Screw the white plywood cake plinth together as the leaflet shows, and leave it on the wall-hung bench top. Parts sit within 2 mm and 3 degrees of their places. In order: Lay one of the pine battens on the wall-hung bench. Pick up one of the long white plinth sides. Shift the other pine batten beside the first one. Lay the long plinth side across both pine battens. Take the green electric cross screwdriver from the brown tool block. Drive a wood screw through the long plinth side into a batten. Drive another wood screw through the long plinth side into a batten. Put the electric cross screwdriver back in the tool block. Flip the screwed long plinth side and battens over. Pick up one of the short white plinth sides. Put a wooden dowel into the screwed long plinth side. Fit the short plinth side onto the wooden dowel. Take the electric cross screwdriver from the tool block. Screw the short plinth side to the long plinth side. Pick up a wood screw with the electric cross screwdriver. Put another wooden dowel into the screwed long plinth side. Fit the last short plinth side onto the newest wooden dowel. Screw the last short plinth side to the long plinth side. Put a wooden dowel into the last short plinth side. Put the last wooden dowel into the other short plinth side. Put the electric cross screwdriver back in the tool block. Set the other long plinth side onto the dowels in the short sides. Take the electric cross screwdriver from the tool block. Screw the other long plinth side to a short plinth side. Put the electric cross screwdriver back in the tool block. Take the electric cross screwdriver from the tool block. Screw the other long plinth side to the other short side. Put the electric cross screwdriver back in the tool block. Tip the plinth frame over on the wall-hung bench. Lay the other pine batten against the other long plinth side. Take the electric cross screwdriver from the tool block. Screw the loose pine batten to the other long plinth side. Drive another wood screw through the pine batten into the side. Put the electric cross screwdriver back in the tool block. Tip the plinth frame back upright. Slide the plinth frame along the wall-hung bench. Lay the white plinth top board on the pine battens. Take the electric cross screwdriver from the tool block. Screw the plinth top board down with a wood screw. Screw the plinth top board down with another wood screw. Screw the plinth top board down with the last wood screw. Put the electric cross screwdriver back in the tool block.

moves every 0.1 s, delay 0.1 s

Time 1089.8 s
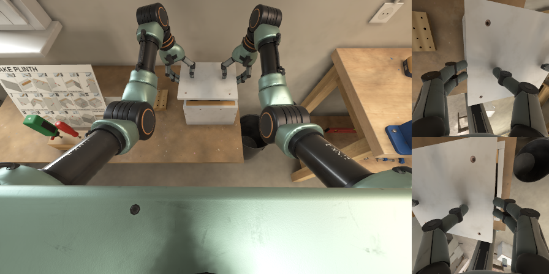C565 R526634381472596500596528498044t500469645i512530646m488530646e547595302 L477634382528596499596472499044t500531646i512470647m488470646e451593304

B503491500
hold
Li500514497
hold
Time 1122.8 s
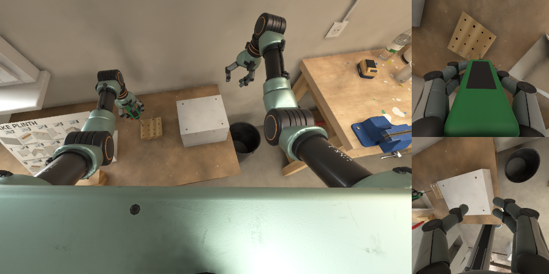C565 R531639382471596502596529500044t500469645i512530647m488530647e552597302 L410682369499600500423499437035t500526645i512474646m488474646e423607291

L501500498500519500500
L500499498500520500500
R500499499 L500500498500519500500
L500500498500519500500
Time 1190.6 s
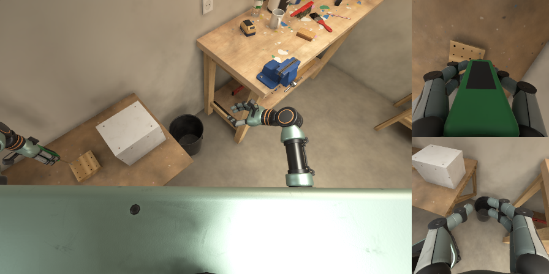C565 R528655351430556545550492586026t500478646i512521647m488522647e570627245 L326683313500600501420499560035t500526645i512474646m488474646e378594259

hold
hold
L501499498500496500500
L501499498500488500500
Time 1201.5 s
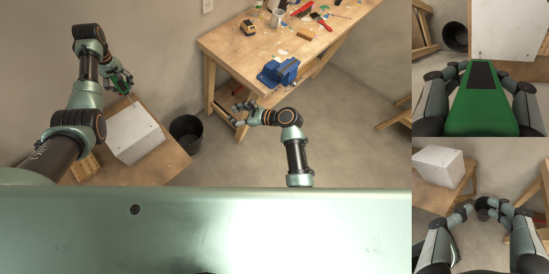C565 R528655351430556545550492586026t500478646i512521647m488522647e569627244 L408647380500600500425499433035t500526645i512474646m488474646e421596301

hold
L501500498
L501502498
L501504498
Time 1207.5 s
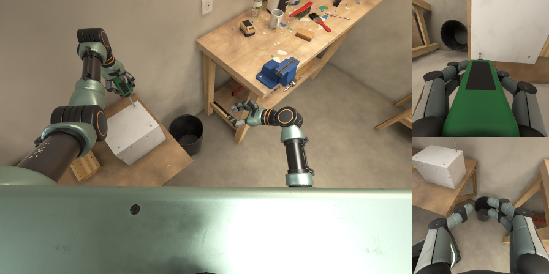C565 R528655352430555546550492586026t500478646i512521647m488522647e568627247 L407651382498600500426499432035t500526645i512474646m488475646e421594306

hold
L500523499
L500524499
hold
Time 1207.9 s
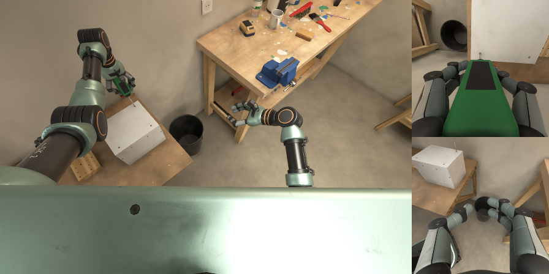C565 R528655352430555546550492586026t500478646i512521647m488522647e568627247 L407651382498600500426498432035t500526645i512474646m488475646e421594305

hold
hold
L499523499
L499524499
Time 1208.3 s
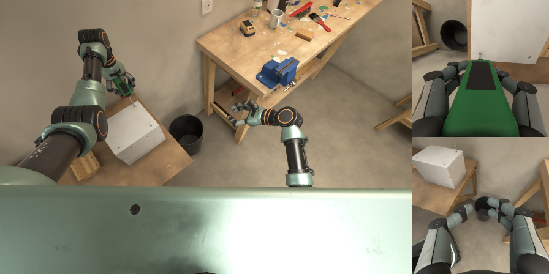C565 R528655352430555546550492586026t500478646i512521647m488522647e568627247 L407651382498600500426498432035t500526645i512474646m488475646e421595305

hold
hold
hold
hold
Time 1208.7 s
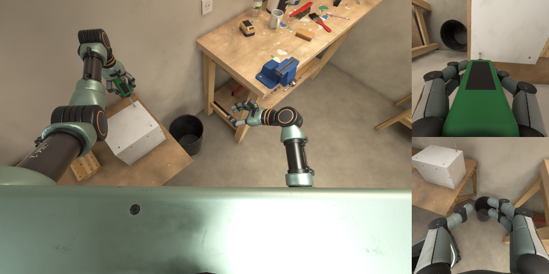C565 R528655352430555546550492586026t500478646i512521647m488522647e568627247 L407652382498600500426498432035t500526645i512474646m488475646e421594306

L499524499
hold
hold
hold
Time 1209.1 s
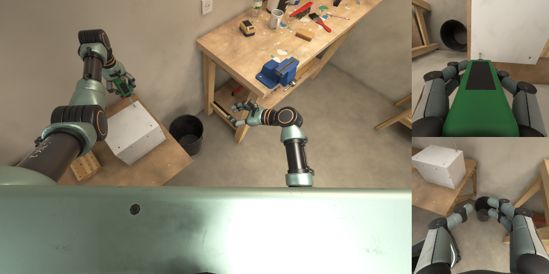C565 R528655352430555546550492586026t500478646i512521647m488522647e568627247 L407652382498600500427498432035t500526645i512474646m488475646e421594306

hold
hold
hold
hold
L499524498
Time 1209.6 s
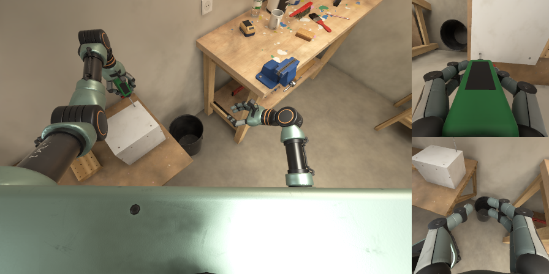C565 R528655352430555546550492586026t500478646i512521647m488522647e568627247 L407652382498600500427498432035t500526645i512474646m488475646e421594306

hold
hold
L499524499
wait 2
L499516498
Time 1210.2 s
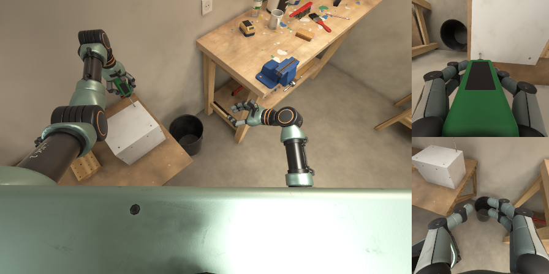C565 R528655352430555546550492586026t500478646i512521647m488522647e568627247 L407652382498600500427499431035t500526645i512474646m488475646e421594306

L499506498
L499490499
L496475497500503499500
L481472488497505497500
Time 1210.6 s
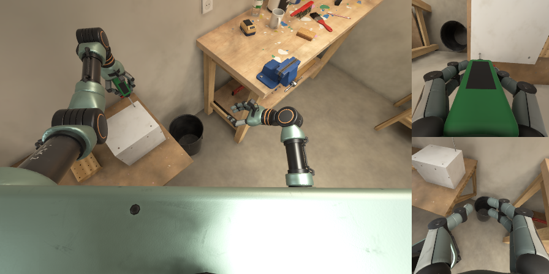C565 R528655351430556545550492586026t500478646i512521647m488522647e570627244 L408650380499600499426498433035t500526645i512474646m488474646e422596301

L464483476494506495500
L452494473496507494500
L448501477500508493500
L447506481504509493500
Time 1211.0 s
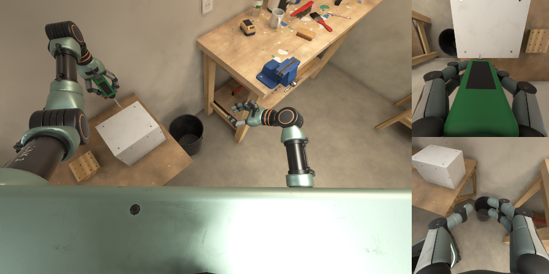C565 R528655350430556545550492586026t500478646i512521647m488522647e569627244 L392644372505600493420500440035t500526645i512474646m488474646e411593300

L447508483508510494500
L450509482510510496500
L451510479511510499500
L454513476510511501500
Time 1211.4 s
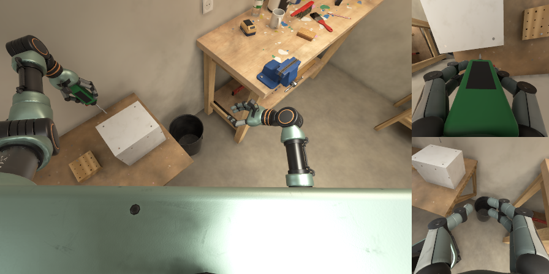C565 R528655350430556545550492586026t500478646i512521647m488522647e570627244 L371649365513599503413513452035t500526645i512474646m488474646e397592291

L456516473509511503500
L462520471506510504500
L466523467503509505500
L470524465501508505500
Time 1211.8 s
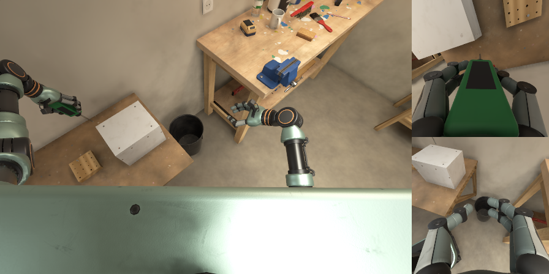C565 R528655351430556545550492586026t500478646i512521647m488522647e570627244 L351659352510599512405513470035t500526645i512474646m488474646e385593277

L473524462499507505500
L475523459497506505500
L477522458496505505500
L479520459496504504500
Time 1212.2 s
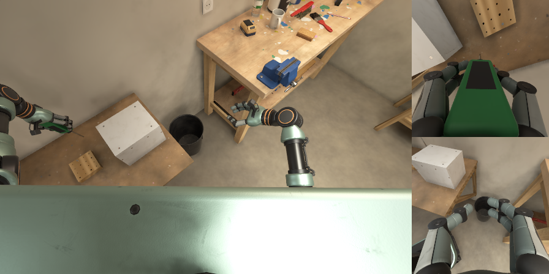C565 R528655351430556545550492586026t500478646i512521647m488522647e570627244 L339670336504600508402506479035t500526645i512474646m488474646e381594267

L482517462496503503500
L486511468496502502500
L489508473496502502500
L493505481
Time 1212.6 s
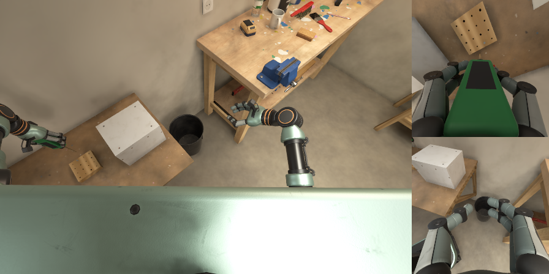C565 R529655351430556545550492586026t500478646i512521647m488522647e570627245 L333676324501600502402502482035t500526645i512474646m488474646e379594262

L496502487498501501500
L499499493
hold
hold
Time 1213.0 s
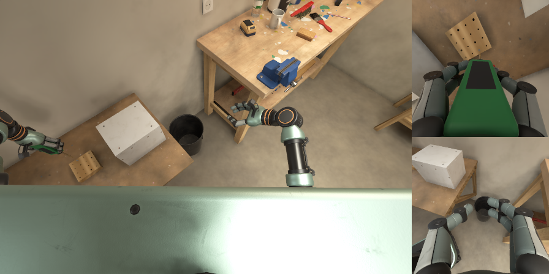C565 R529655351430556545550492586026t500478646i512521647m488522647e570627245 L330678319500600500401500483035t500526645i512474646m488474646e378594260

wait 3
L503500497
L504503495
L505506493501500501500
L505506494
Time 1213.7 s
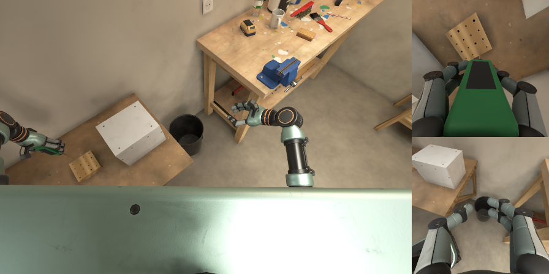C565 R529655351430556545550492586026t500478646i512521647m488522647e570627245 L331679318500600500401500483035t500526645i512474646m488474646e378594259

L504504495
L502502498
L501500499
hold
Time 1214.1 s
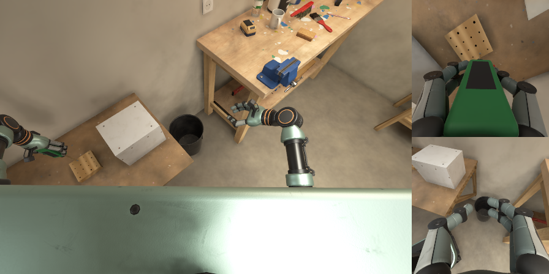C565 R529655351430556545550492586026t500478646i512521647m488522647e570627245 L332682317500600501401500483035t500526645i512474646m488474646e379595258

hold
hold
L501498498
L501499499
L502499499
